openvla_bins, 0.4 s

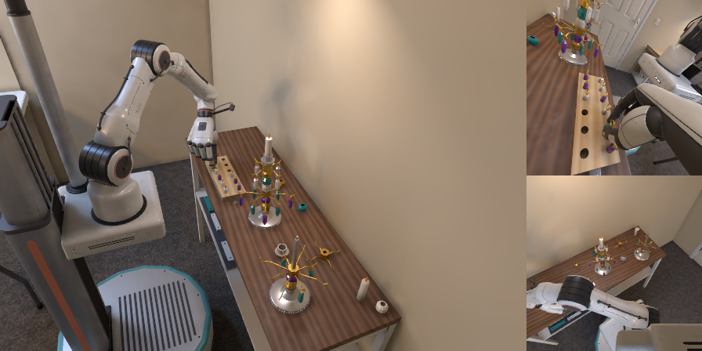R -224 -58 1542, 8 83 55, -16 56 -81, 0, tips 29 54 177, 30 85 178, 8 57 91, -14 54 84, -30 54 77. Base. Camera 945, 3 -80 -60

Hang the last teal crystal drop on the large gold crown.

128 118 120 128 128 128 1 128 128 128 128 128 128 128 128 128 128 128 128 128 128 128 128 128 128
